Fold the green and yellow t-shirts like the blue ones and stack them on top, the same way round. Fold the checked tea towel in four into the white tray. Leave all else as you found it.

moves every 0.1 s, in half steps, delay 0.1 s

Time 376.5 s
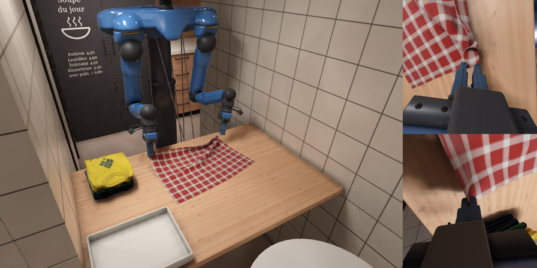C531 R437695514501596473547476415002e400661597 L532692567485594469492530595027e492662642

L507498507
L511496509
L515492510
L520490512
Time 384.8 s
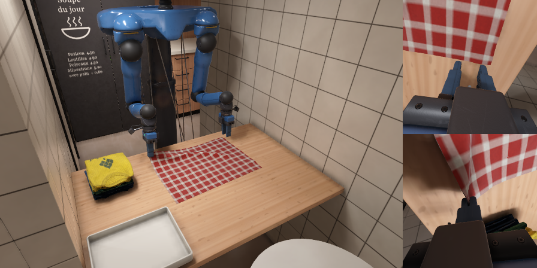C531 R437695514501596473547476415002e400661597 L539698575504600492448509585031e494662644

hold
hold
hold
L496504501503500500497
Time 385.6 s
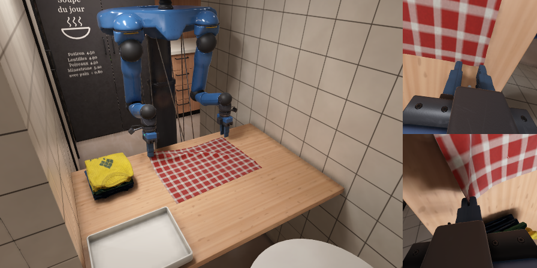C531 R437695514501596473547476415002e400661597 L536702577502600497447504585028e495662646

L490518504501498501500
L494514503
L496512501501500501500
L499510501
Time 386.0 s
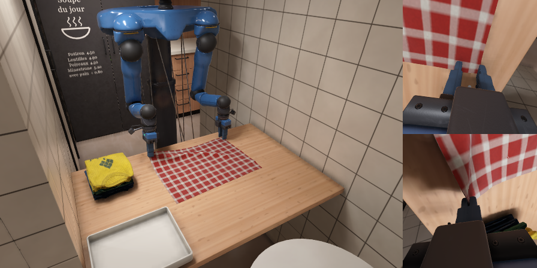C531 R437695514501596473547476415002e400661597 L534706578501600498446502584028e495662647

L500508500
L499506501
L499506501
hold
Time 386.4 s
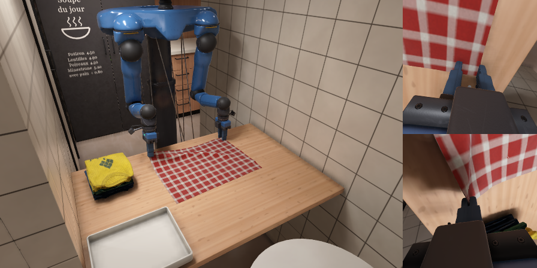C531 R437695514501596473547476415002e400661597 L534707578501600498446502584028e495662647

hold
L499506501500500500493
hold
hold
L499506499500500500493
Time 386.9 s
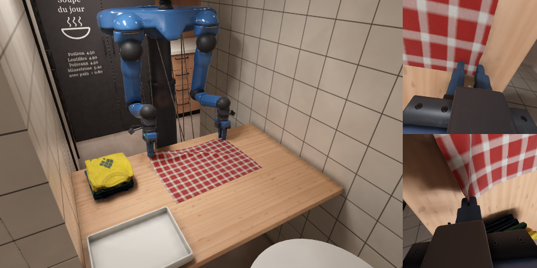C531 R437695514501596473547476415002e400661597 L534707578501600498446502584021e494662647

hold
L501506499500500500494
hold
L501506499500500500497
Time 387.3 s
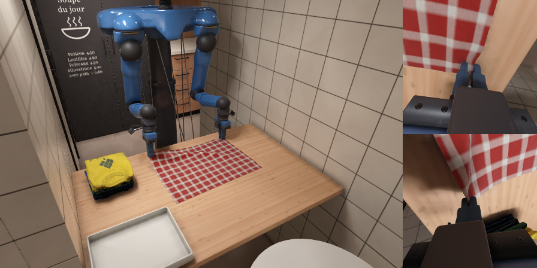C531 R437695514501596473547476415002e400661597 L534707578501600499446502584010e495662647

hold
L501506499500500500497
hold
hold
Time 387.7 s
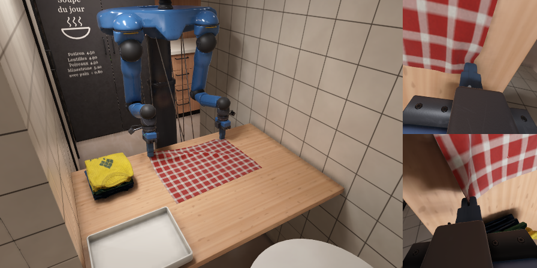C531 R437695514501596473547476415002e400661597 L534707578501600499446502584000e495662647

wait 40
L501506499
L503506497
hold
L504506496
L504506493
hold
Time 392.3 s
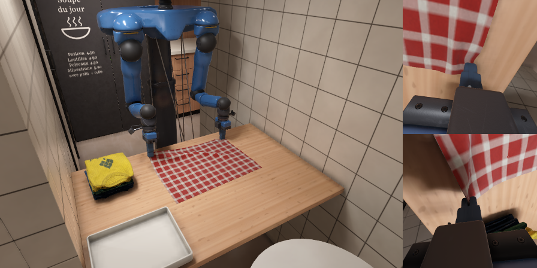C531 R437695514501596473547476415002e400661597 L534707577501600499446502584000e495662646

L504506496
L504504496
hold
L503504497
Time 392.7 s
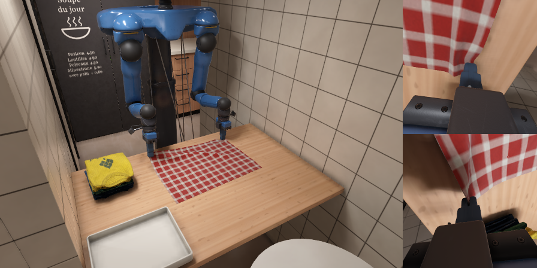C531 R437695514501596473547476415002e400661597 L535707576501600499446502584000e495662646

hold
hold
L501504499
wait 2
L501498499
L501492499
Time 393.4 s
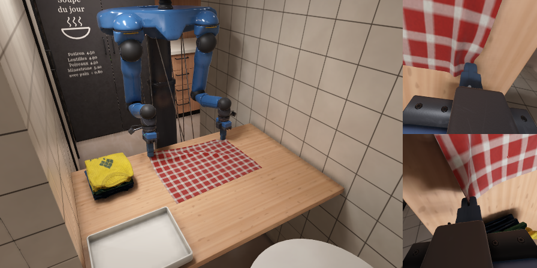C531 R437695514501596473547476415002e400661597 L535707576501600499446502584000e496662645

L504488499
L503488500
L500492500
hold
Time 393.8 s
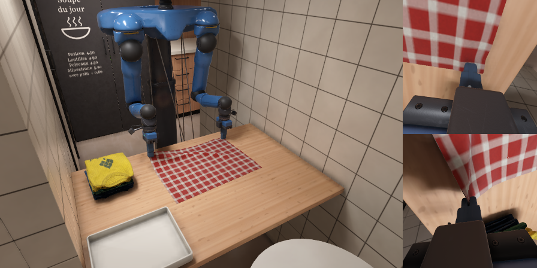C531 R437695514501596473547476415002e400661597 L535705576501600499446502584000e496663645

hold
hold
L501498499500500500538
L504494499
L504492499
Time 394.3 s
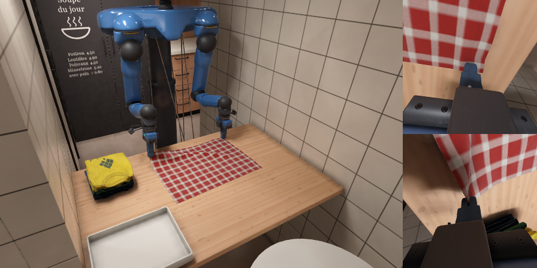C531 R437695514501596473547476415002e400661597 L536704576501600499446502584000e496663644

L504490496501500501500
L504490496
L504494499
hold
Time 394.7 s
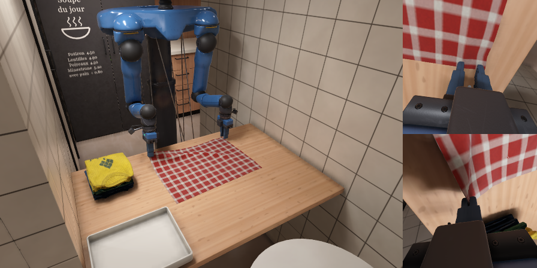C531 R437695514501596473547476415002e400661597 L537702575500600499446501584036e497663642

hold
hold
L496504501501500499503
L493510501
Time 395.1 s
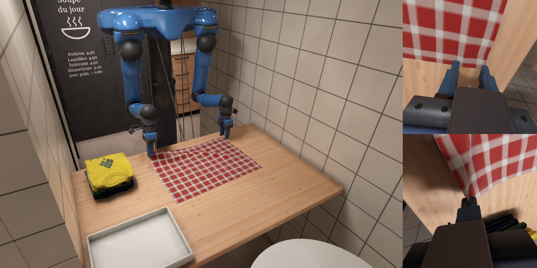C531 R437695514501596473547476415002e400661597 L536702575501600500446501584038e497663642

L493516501
L493518501
L494514500
L497510500
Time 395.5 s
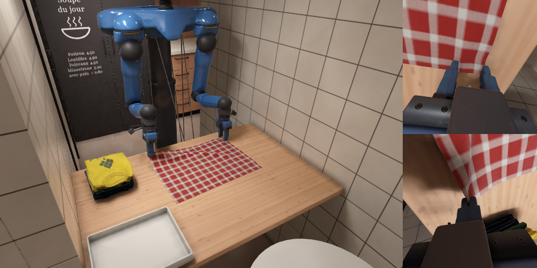C531 R437695514501596473547476415002e400661597 L535706575501600500446501584041e497663644

L497508500
L497508500
L500506500
L500508500
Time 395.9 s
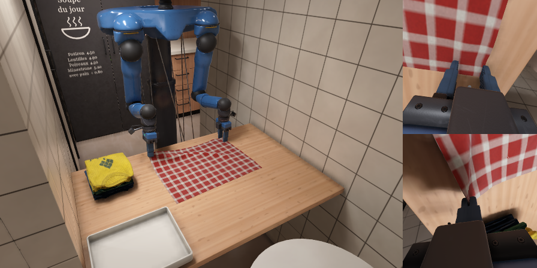C531 R437695514501596473547476415002e400661597 L535707575501600500446501584041e497663644

hold
hold
L500508500501500501490
L500508500501500501490
L500508500500500500490
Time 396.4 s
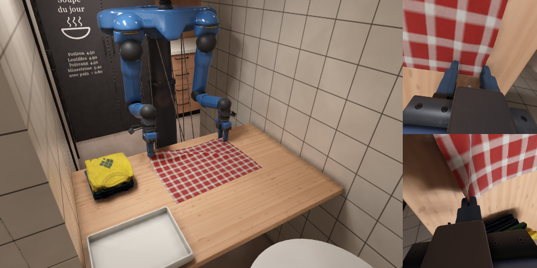C531 R437695514501596473547476415002e400661597 L535707575500600501446500584041e497663644

hold
L501508499501500501490
L501508499501500501490
L501508499500500500490
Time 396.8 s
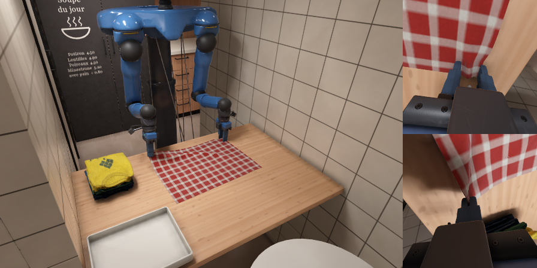C531 R437695514501596473547476415002e400661597 L535707575500600501446499584031e497663644

L503508497500500500490
L501508499500500500490
L501508499500500500490
L501508499501500501494
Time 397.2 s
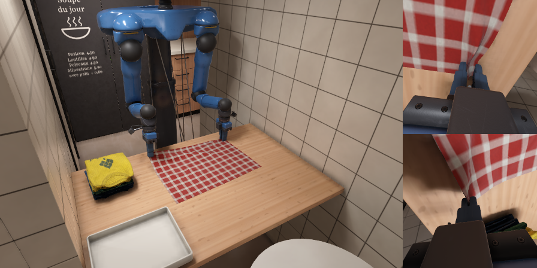C531 R437695514501596473547476415002e400661597 L535707575500600500446500584012e497663643

L501508499501500501494
hold
hold
hold
R501496499499498501500 L500500500499500499500
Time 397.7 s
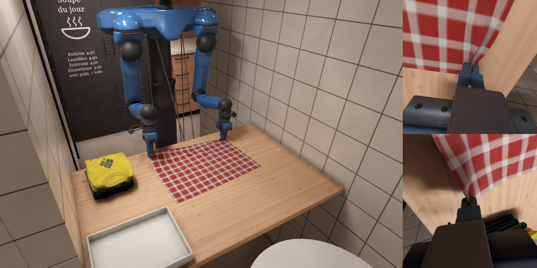C531 R437695514501596473547476415002e400661597 L535707574500600500446500584004e497663643

R501492499 L500492500497500497500
R503486497499498499500 L501480499494500497500
R503482494499498499500 L503468497492500497500
R503480494 L504464496490500496500
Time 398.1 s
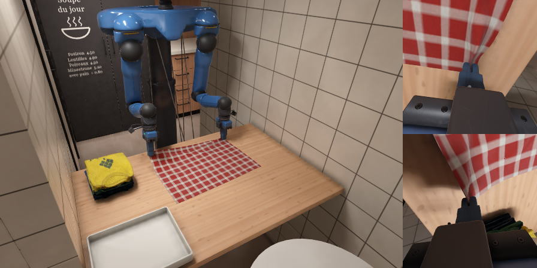C531 R437692513502596472549475416002e400662596 L536703574502600496446505584003e496663644

R503478492497498500500 L504464493492500494500
R509474486496496499500 L507464490492500494500
R512472480 L510462485489500494500
R513470476496498499500 L515460480489500494500
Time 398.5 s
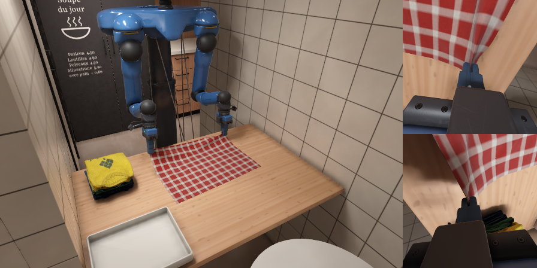C531 R439687510503595470550473418002e402663592 L537695572507599488447513584003e496663644

R516470473496498499500 L517460475489500494500
R518472472497496500500 L518462472492500494500
R519474468497496500500 L518468472494500497500
R519478465 L520472469494500497500
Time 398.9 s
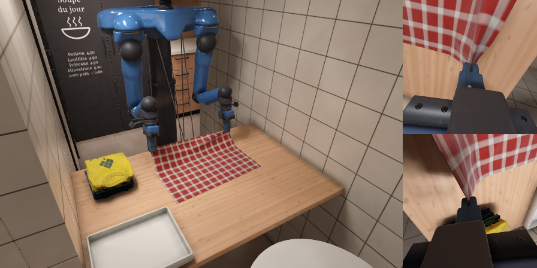C531 R443680504504594467552470420002e407665583 L541686566510598482447521583003e499664639

R521480464 L522478468494500497500
R523482464 L525480465494500497500
R526482461497498500500 L528480462494500497500
R528484457 L528482460494500497500
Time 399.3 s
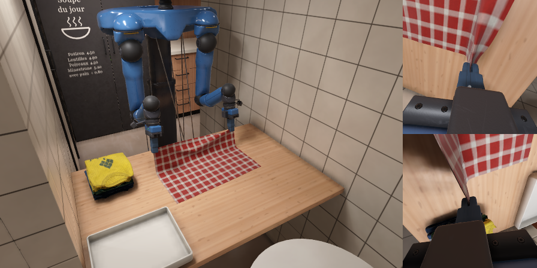C531 R448676495504594467552469421002e413666573 L546682558512597478448525582003e504665630

R528486454 L528484457494500497500
R528488454499500499500 L528488457496500496500
R528492454 L526492458497500497500
R529498455 L526496458
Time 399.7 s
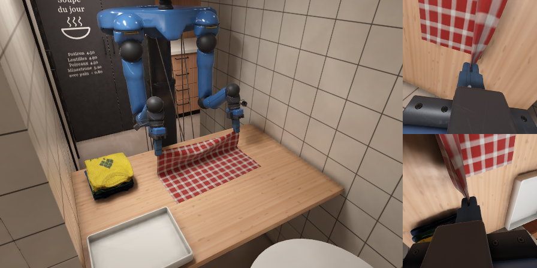C531 R454674485505594466552468421002e419665562 L552679549514596475449529581003e509666621

R529502455501498501500 L528500460500500500500
R529510452506500503500 L528508460504500501500
R532518450510500504500 L528514460506500503500
R532524450513500507500 L526520458507500504500
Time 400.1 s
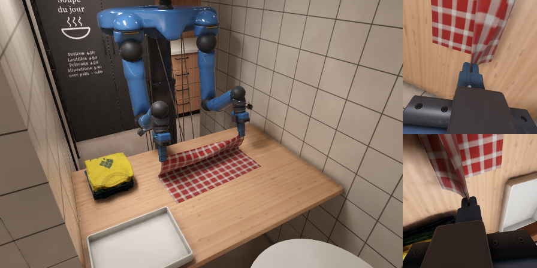C531 R461676474503595470553473420002e425663551 L559681540513597477448526582003e515665612

R531526451515502510500 L526522458510498504500
R529528455517502509500 L525522462513500507500
R526530461517500509500 L522524468514500509500
R522530465517500509500 L519526471513500507500
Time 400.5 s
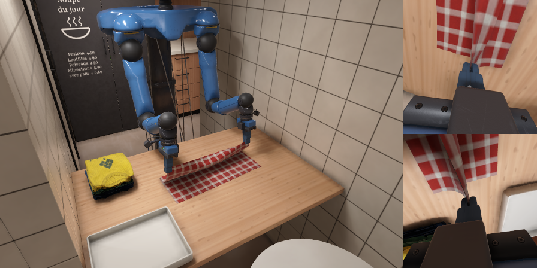C531 R467683464496598482554488417002e433657538 L564686531508599487447515583003e522662601

R520532469517500509500 L516526473513500507500
R519538471517502509500 L516530476515500507500
R519542473514502509500 L515536478518500510500
R517546475513500507500 L515538478520500512500
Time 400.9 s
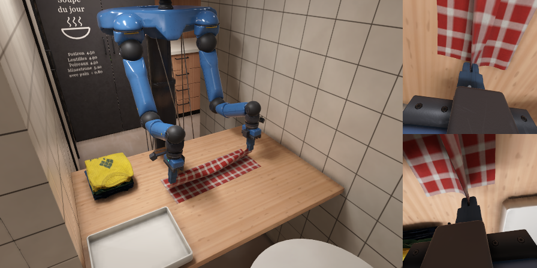C531 R472691457488599495554502416002e439650528 L568693525501600499446501584003e527658591

R517546475513500507500 L515538480520500512500
R515544478511500506500 L512536483518500510500
R512538483510500504500 L509532486517500509500
R509528489506502503500 L506522489517500509500
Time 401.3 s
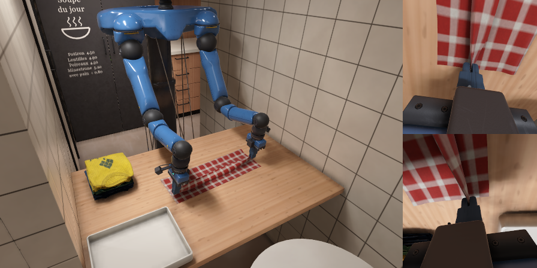C531 R475701452483599504553513416002e444642519 L570702521493599514447484583003e533651581

R504516493504502501500 L503512494515500507500
R501508499 L501504499508500506500
R500502500
hold
